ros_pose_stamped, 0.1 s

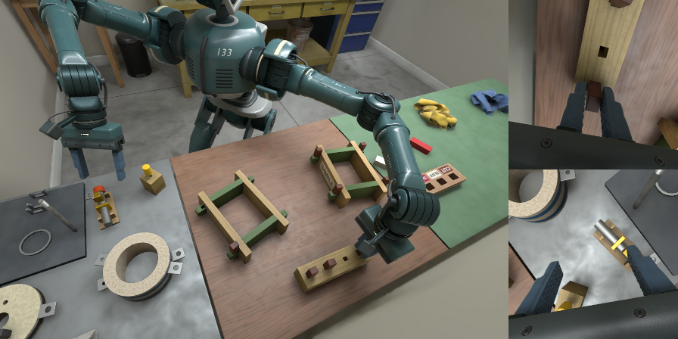R 571 -16 153, 37 18 -91, 42 -91 -1, 76. L 415 620 72, 0 1 -100, -67 -75 0, 18. Base. Camera 747 428 634, -59 -21 -78, -43 90 8
right_pose: {position: {x: 0.5707, y: -0.0159, z: 0.1529}, orientation: {x: -0.955, y: -0.209, z: -0.204, w: 0.052}}
right_gripper: {position: 0.0759}
left_pose: {position: {x: 0.4146, y: 0.6200, z: 0.0722}, orientation: {x: -0.934, y: 0.356, z: 0.002, w: 0.002}}
left_gripper: {position: 0.0180}
base: {forward: 0.0000, left: 0.0000, turn_left: 0.000}

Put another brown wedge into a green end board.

right_pose: {position: {x: 0.5709, y: -0.0158, z: 0.1526}, orientation: {x: -0.955, y: -0.209, z: -0.205, w: 0.051}}
left_pose: {position: {x: 0.4148, y: 0.6200, z: 0.0723}, orientation: {x: -0.934, y: 0.356, z: 0.001, w: 0.002}}
left_gripper: {position: 0.0000}
base: {forward: 0.0001, left: 0.0001, turn_left: 0.000}
